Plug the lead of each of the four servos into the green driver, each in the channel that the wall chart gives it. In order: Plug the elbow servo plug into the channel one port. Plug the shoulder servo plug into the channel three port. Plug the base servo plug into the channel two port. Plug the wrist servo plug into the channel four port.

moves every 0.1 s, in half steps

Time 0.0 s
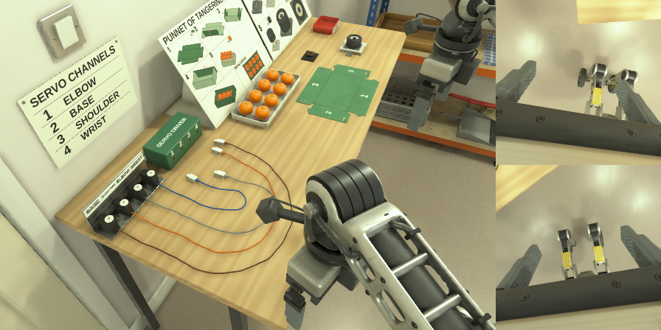C546 R583612389500600500568500574110e651580377 L523627307500600500568500574110e559590246

hold
B503500498
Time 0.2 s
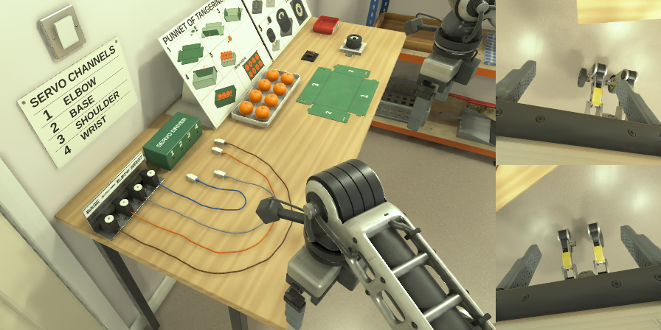C546 R583612389500600500568500574110e651580377 L523627307500600500568500574110e559590246

B512500491
B525500482
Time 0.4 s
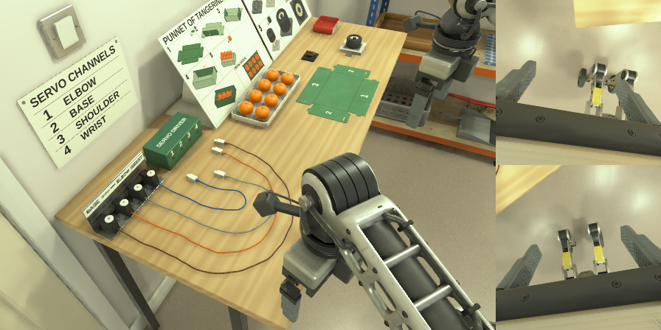C546 R583612392500600500569500572110e650580378 L521627311500600500569500572110e557590249

B538499473
R499502504 L499502504 B548498466
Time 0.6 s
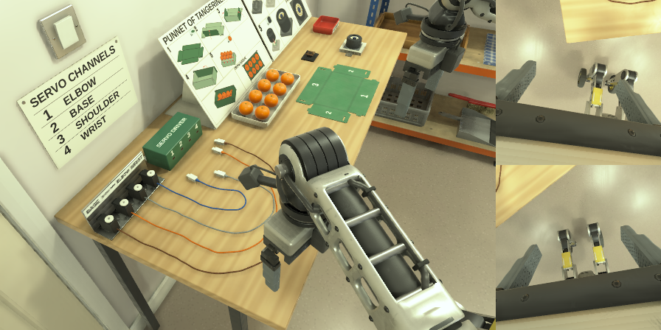C546 R581612399500600500571500570110e648580383 L517627320500600500571500570110e549590258

B555498460
B561498456
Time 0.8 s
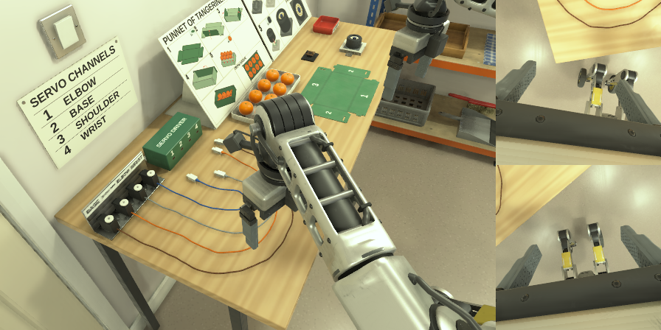C546 R578612415500600500576500565110e644580392 L508627341500600500576500565110e539590273

L499500502 B564497454
B564497454
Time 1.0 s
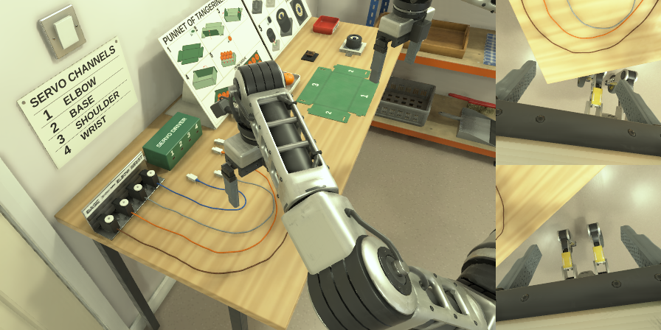C546 R576612431500600500581500559110e641580403 L501628362500600500581500559110e527589291

B562497455
B558498458
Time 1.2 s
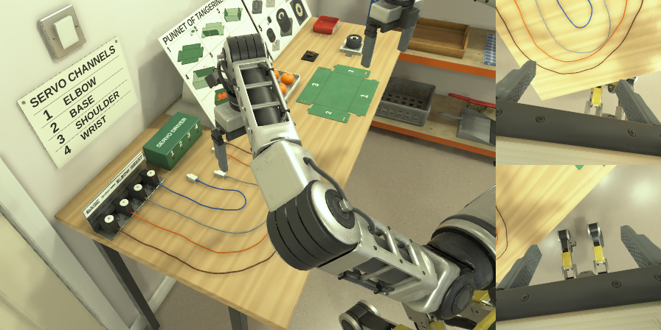C546 R576612445500600500585500553110e638580413 L496627382500600500585500553110e517589310

B551498463
B541499470
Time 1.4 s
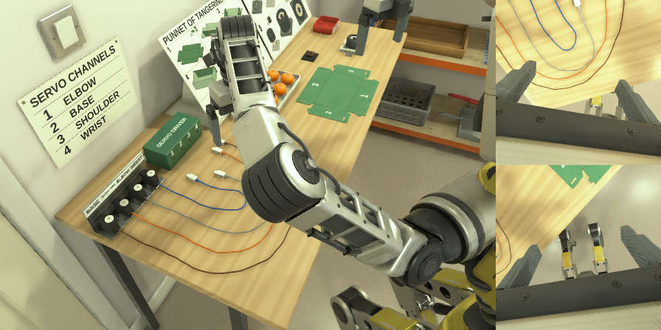C546 R576612454500600500587500550110e637580422 L494628394500600500587500550110e510589326

B530499478
B519500486
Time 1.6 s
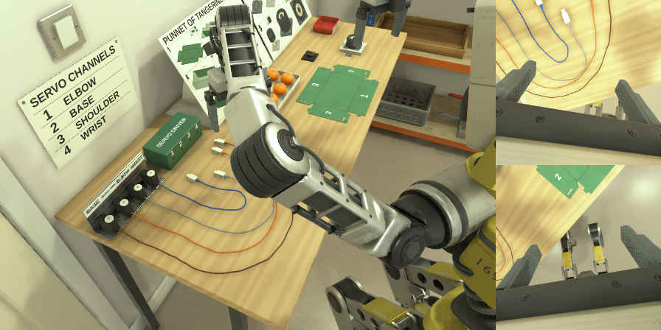C546 R577612463500600500589500546110e636580428 L492628407500600500589500546110e505589336

L499500496
hold
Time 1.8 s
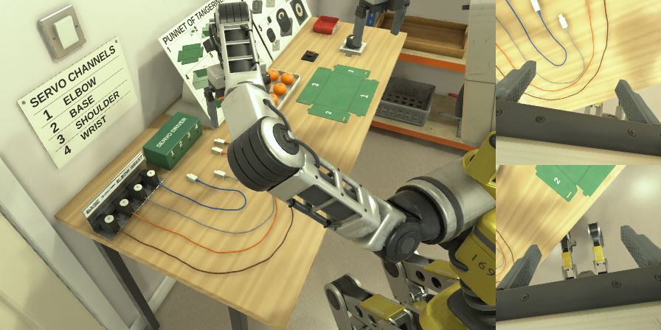C546 R577612464500600500589500546110e636580429 L492628408500600500589500546110e504589339

hold
hold
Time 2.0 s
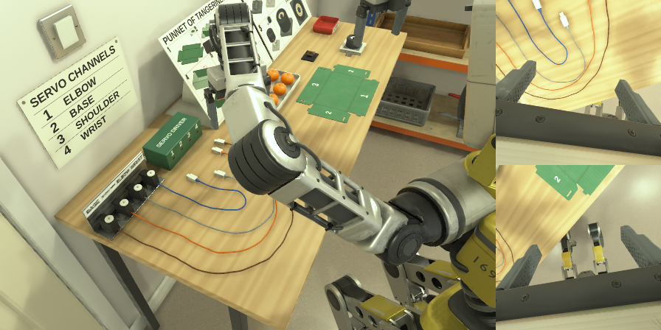C546 R577612464500600500589500546110e636580429 L492627407500600500589500546110e504590338

hold
hold
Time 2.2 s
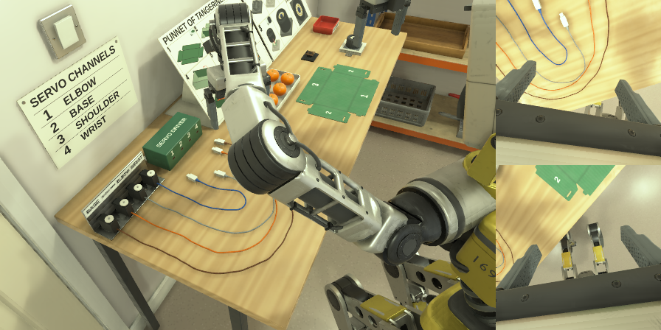C546 R577612464500600500589500546110e636580429 L492628407500600500589500546110e504590338

L498504499502498501460
L491520503505490506460
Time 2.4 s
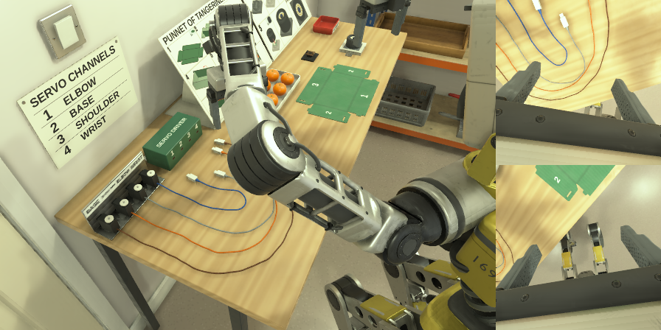C546 R577612464500600500589500546110e636580429 L491628407499600501588500547083e504590338

L482540505510482509460
L475552507511476512460
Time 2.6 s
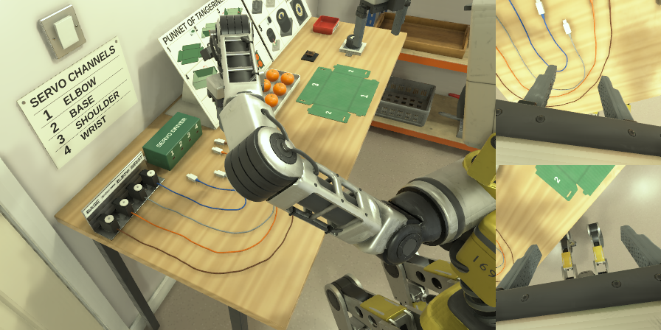C546 R577612464500600500589500546110e636580429 L490632408496600504585501552059e503591336

L473554507512472514470
L475556507514472515500
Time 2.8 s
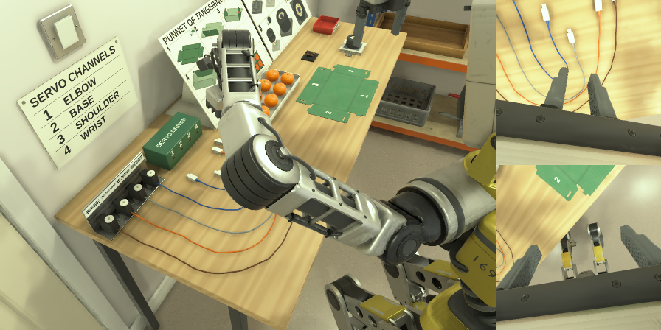C546 R577612464500600500589500546110e636580429 L486640409489599508578503563029e502592334

L475556507514472515500
L475556507513472512500
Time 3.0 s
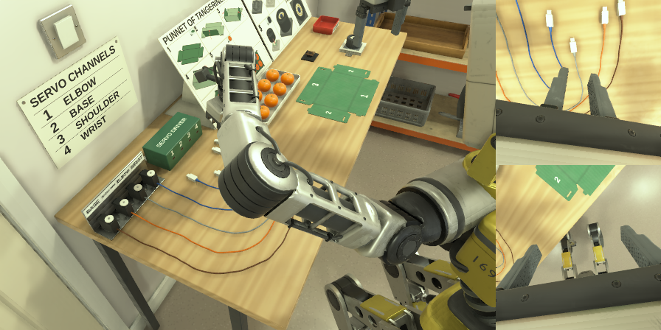C546 R577612464500600500589500546110e636580429 L483646410483598512570504571029e501594332

L477556506513472512500
L480556504514472515500
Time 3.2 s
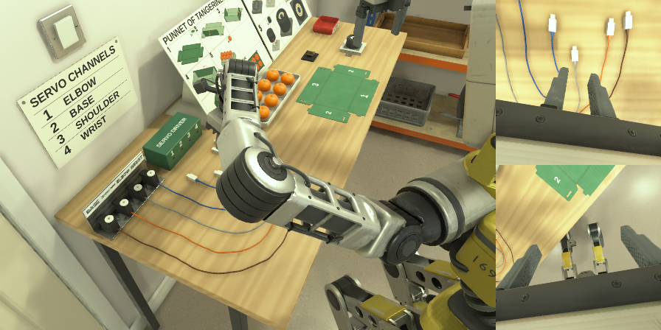C546 R577612464500600500589500546110e636580429 L481652410477596515562503578029e500595331

L482556505514474515500
L484558504514474515500
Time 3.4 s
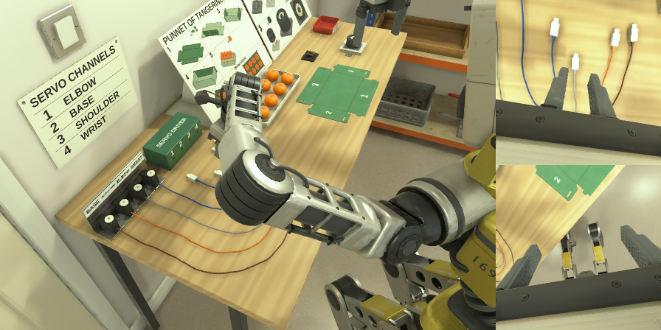C546 R577612464500600500589500546110e636580429 L479658411470594517554502584029e500596330

L487558502513474512500
L494552500510480509500
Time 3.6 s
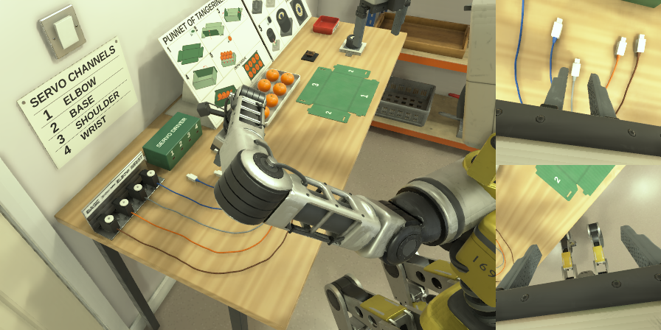C546 R577612464500600500589500546110e636580429 L478664411464592518546501589029e499596331

L498546499505490506500
L500526500501496502500
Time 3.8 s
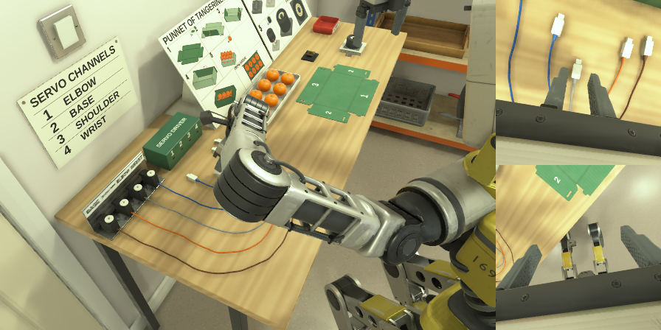C546 R577612464500600500589500546110e636580429 L478669411462591518543500590029e499597332

L500508500
hold
hold
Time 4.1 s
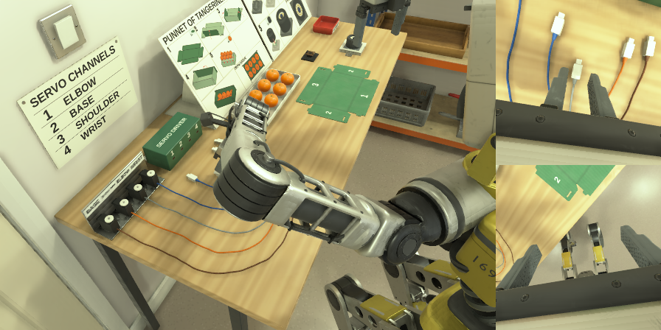C546 R577612464500600500589500546110e636580429 L478669411462591518543500590029e499597333

hold
hold
L495520503
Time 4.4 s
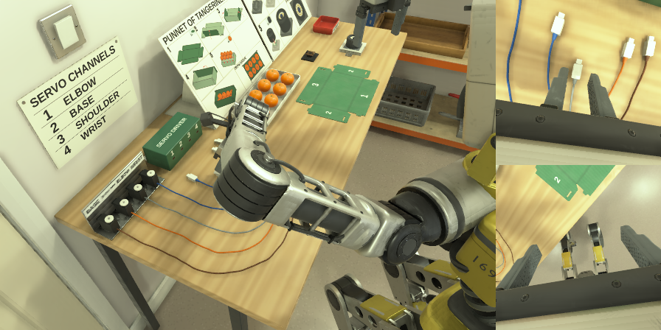C546 R577612464500600500589500546110e636580429 L478669411462591518543500590029e499597332

L493538504
L491542502500502500500
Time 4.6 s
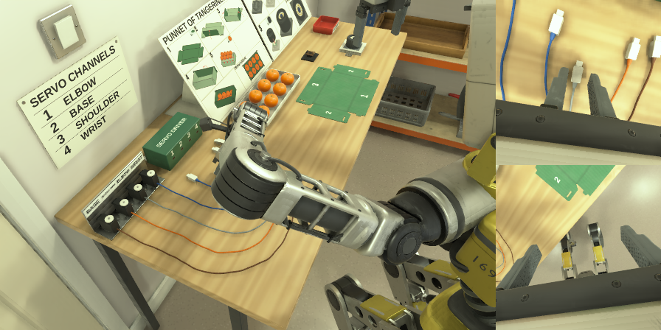C546 R577612464500600500589500546110e636580429 L477674412462591518543500590029e498598334

L494532500
L498518501
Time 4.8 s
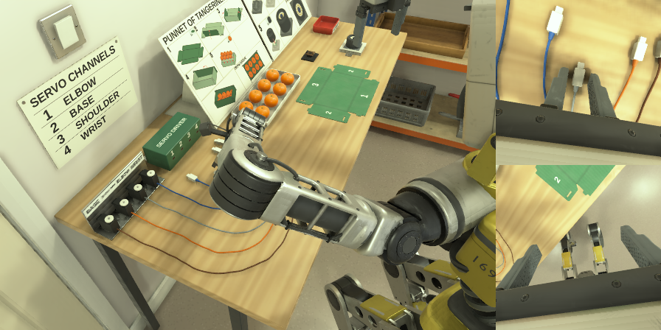C546 R577612464500600500589500546110e636580429 L476677412462591518544500590029e497599335

hold
hold
hold
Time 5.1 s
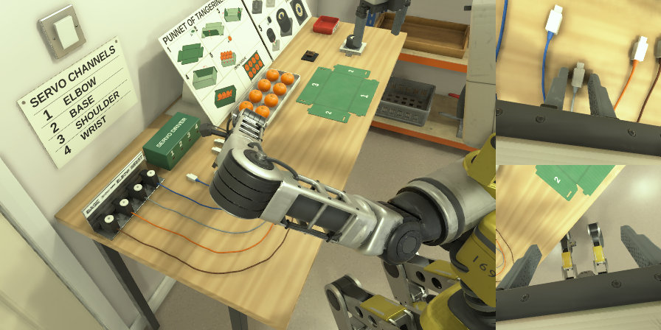C546 R577612464500600500589500546110e636580429 L476678412462591518544500590029e497599335

hold
L500500500500500500472
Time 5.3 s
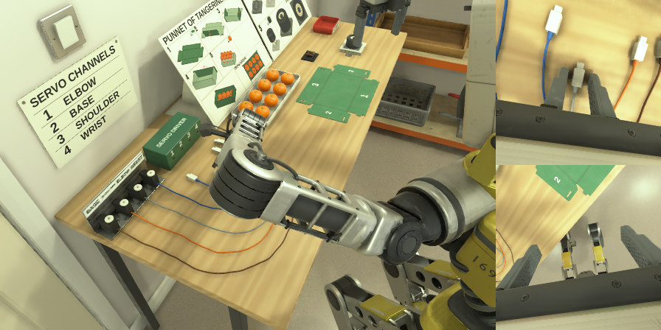C546 R577612464500600500589500546110e636580429 L476678412462591518544500590026e497599335

hold
hold
hold
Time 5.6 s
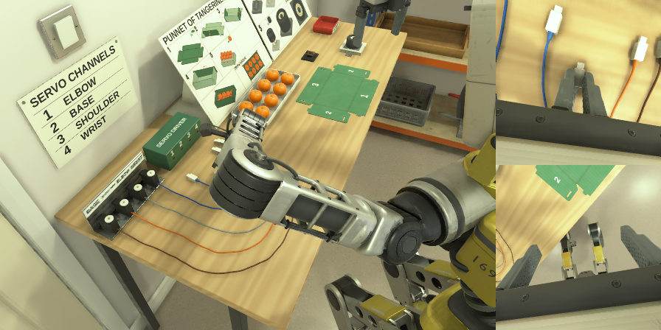C546 R577612464500600500589500546110e636580429 L476678412462591519544500590013e497599335

L498496499
L492478500
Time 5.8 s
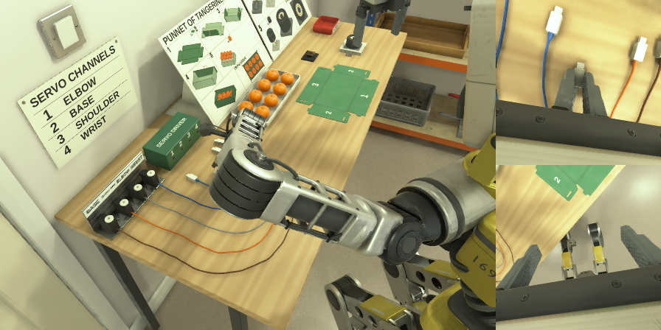C546 R577612464500600500589500546110e636580429 L476677412462591518544500590013e497599335

L480462503
L451466510
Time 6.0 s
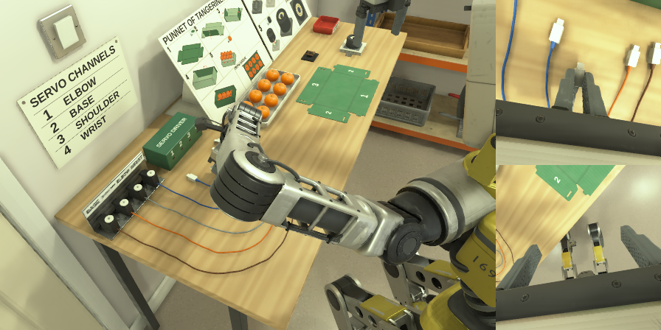C546 R577612464500600500589500546110e636580429 L473672412462591519544500590013e497599334

L422482516
L411496519
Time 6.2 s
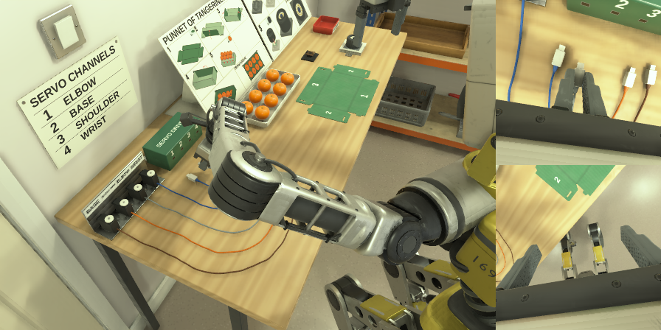C546 R577612464500600500589500546110e636580429 L463671414462591518544500590013e496600335

L419500520
L440502518
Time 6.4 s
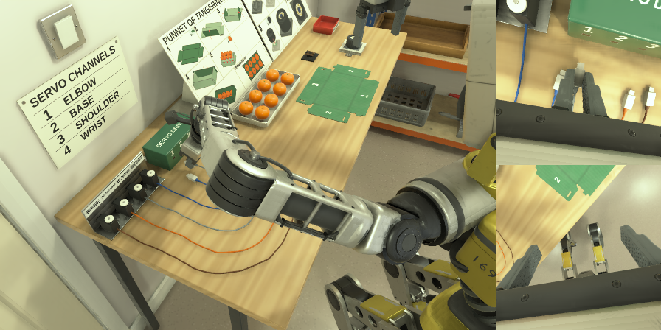C546 R577612464500600500589500546110e636580429 L455671416462591518544500590013e495602338

L460502515
L481502509
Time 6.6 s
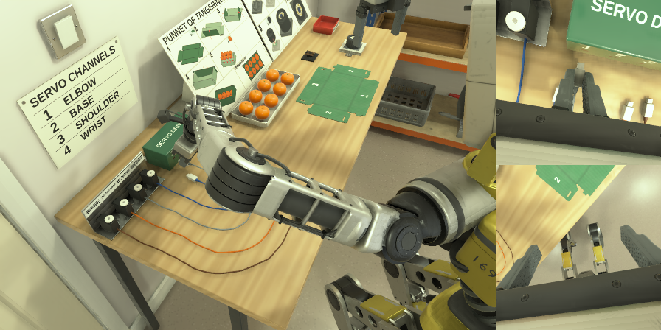C546 R577612464500600500589500546110e636580429 L452671418462591518544500590013e494603341

L494500505
hold
hold
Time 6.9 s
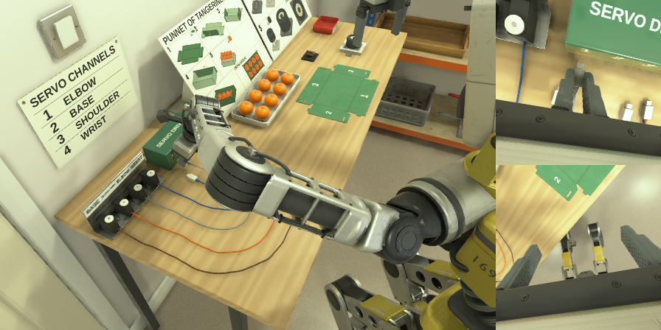C546 R577612464500600500589500546110e636580429 L452671418462591519544500590013e494603341

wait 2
L501500498
hold
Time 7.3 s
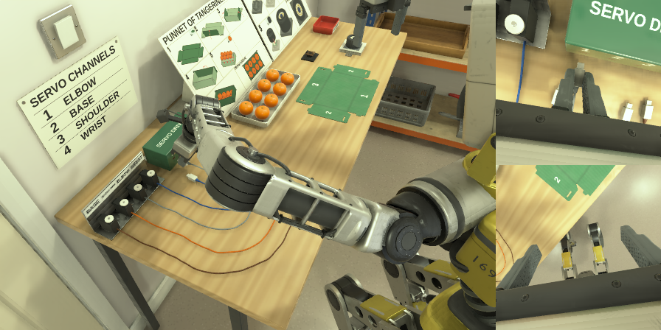C546 R577612464500600500589500546110e636580429 L452671418462591519544500590013e494603341

L501500498
hold
hold
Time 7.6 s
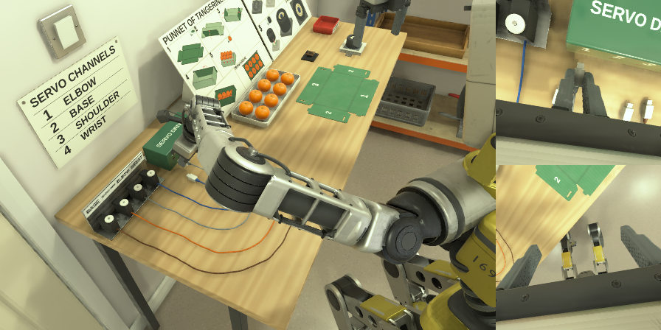C546 R577612464500600500589500546110e636580429 L452671418462591519544500590013e494603341

L490500505
L483500509502502499500
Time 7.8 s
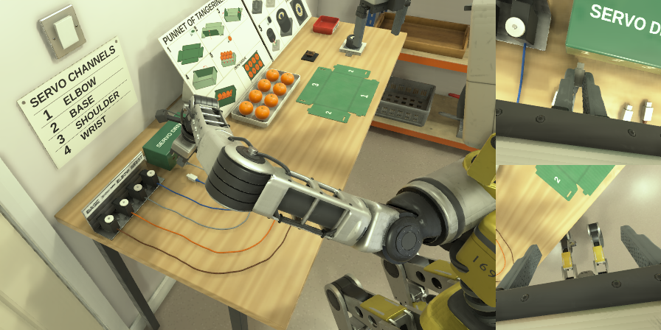C546 R577612464500600500589500546110e636580429 L450671418462591519544500590013e494604342

L483500509
L486500506500500500500
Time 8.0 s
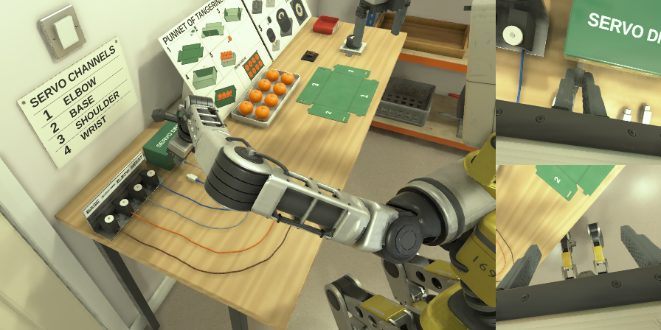C546 R577612464500600500589500546110e636580429 L448672419463591520545499589013e494604342

L488500507
L487500509
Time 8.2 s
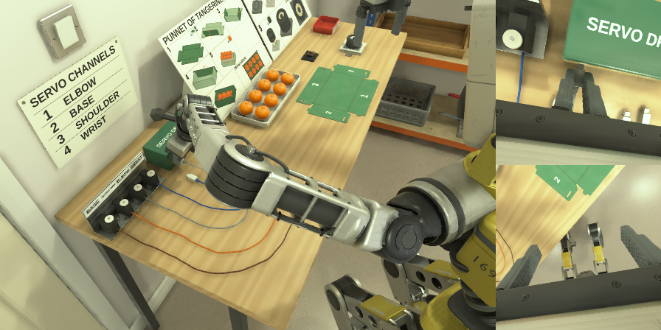C546 R577612464500600500589500546110e636580429 L448671420463591519544499590013e494605344

L483500509
L481500509
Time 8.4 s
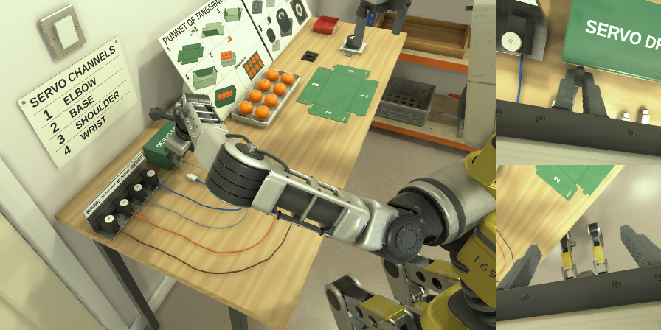C546 R577612464500600500589500546110e636580429 L447671420464591518544500590013e493605345

L481500507
hold
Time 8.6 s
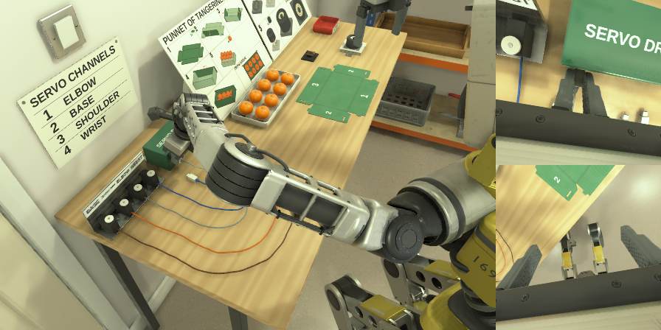C546 R577612464500600500589500546110e636580429 L447671420464591518545500590013e493605345

L496500501
L502500499
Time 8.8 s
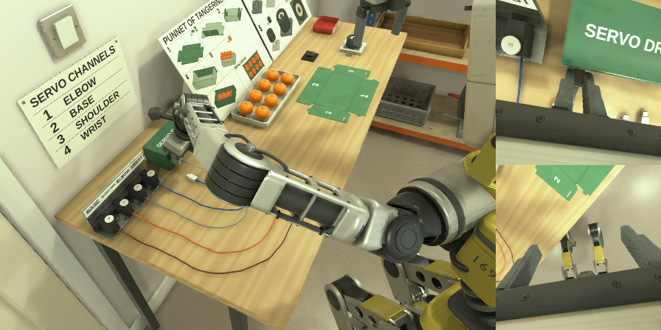C546 R577612464500600500589500546110e636580429 L447671420463591519545500590013e493605345

L505500497
hold
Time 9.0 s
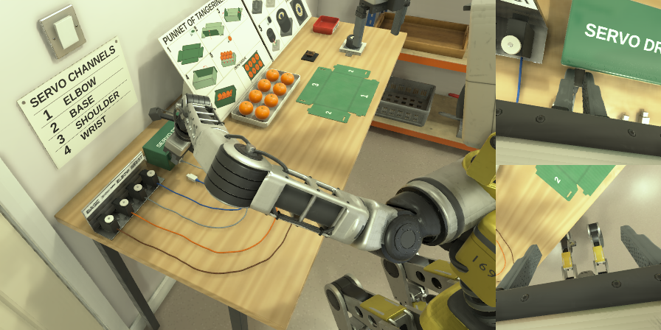C546 R577612464500600500589500546110e636580429 L447671420462590519544499590013e493605344

hold
L503500497501500498515
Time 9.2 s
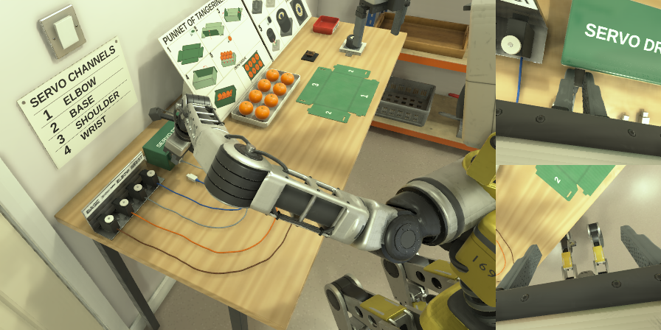C546 R577612464500600500589500546110e636580429 L447671420462590520544499590013e493605344

hold
hold
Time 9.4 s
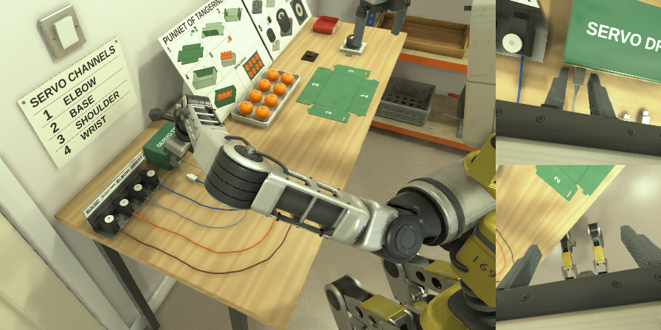C546 R577612464500600500589500546110e636580429 L447671420463591520544499590028e493605344

hold
L502498501
L508482500
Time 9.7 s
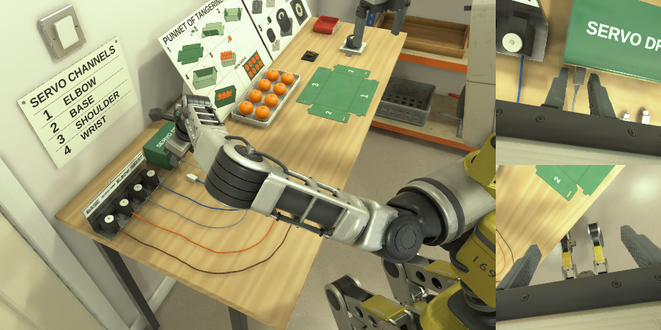C546 R577612464500600500589500546110e636580429 L447671420463591520544499590028e493605344

L518466501
L540466512
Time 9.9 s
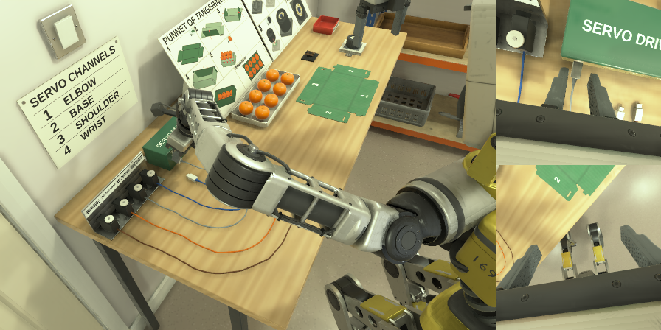C546 R577612464500600500589500546110e636580429 L450667420463591520544499590028e494603343

L560476524498502501500
L573492534498504501500
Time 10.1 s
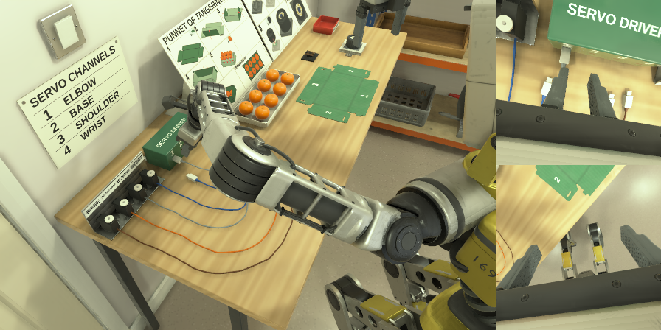C546 R577612464500600500589500546110e636580429 L457665423462591519545500589028e496601344

L578502538500504500500e512484524
L576508538501504498500e505496525
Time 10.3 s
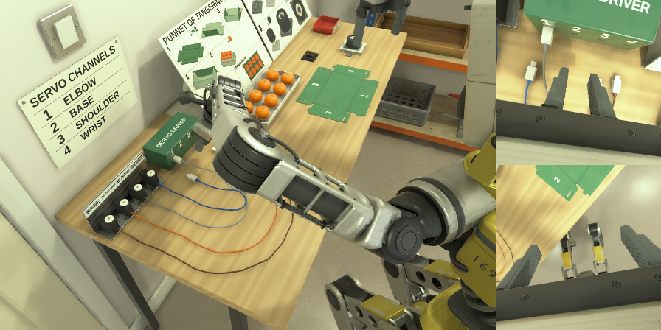C546 R577612464500600500589500546110e636580429 L464665427462591520546500589028e497599347

L569512535500504500500e501504525
L551520526500504500500e496512522
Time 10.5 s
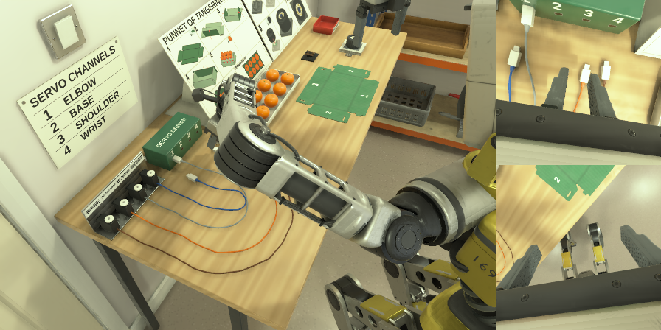C546 R577612464500600500589500546110e636580429 L473667431463590520548500588028e498599350

L531524515e495512515
L513518506e498508508
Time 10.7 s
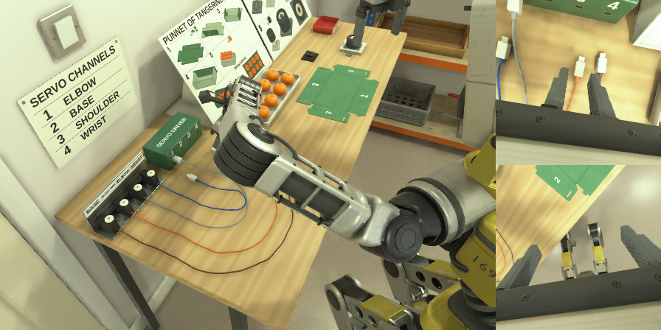C546 R577612464500600500589500546110e636580429 L475669432463591521548500588028e497600351

hold
L500500500
hold
L499502502
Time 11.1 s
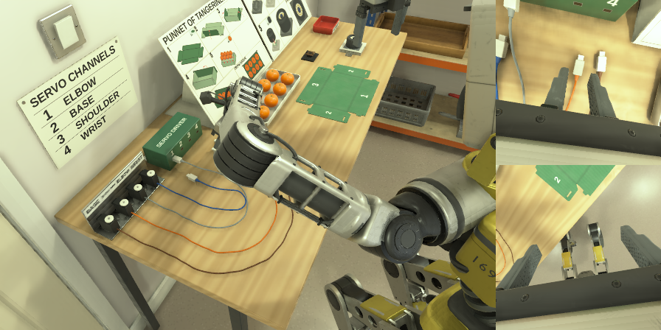C546 R577612464500600500589500546110e636580429 L476670432463591521549500587028e497601352

L494516505
L488532507
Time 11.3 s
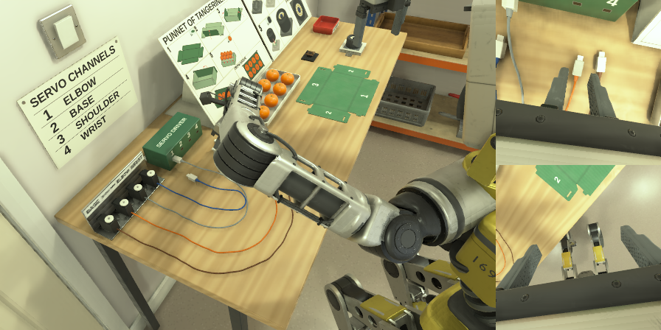C546 R577612464500600500589500546110e636580429 L475670433463591521549499587028e497601352

L486538506
L490532505
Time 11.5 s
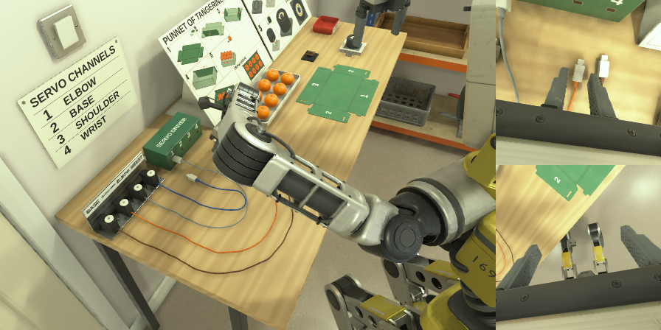C546 R577612464500600500589500546110e636580429 L474675434463591521548500587028e496603354

L495516503
L498504501
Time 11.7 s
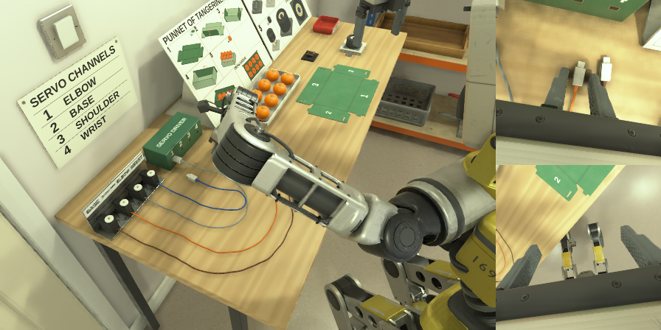C546 R577612464500600500589500546110e636580429 L473677434463591521549500587028e496603355

hold
hold
L500500500500500500472
